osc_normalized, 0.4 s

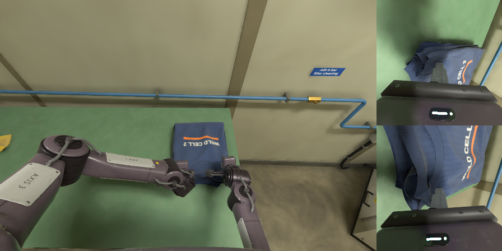R 500 -161 874, 61 4 -79, 79 5 62, 0. L 483 25 873, 61 4 -79, 79 5 61, 0. Base. Head 0 52. Camera 130 0 1644, 61 0 -79, 0 -100 0

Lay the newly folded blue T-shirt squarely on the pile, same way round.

[-0.037, 0.003, -0.047, 0.000, -0.006, 0.000, 1.00, -0.026, -0.002, -0.043, 0.007, 0.000, 0.000, 1.00, 0.000, 0.000, 0.000, 0.000, 0.000]
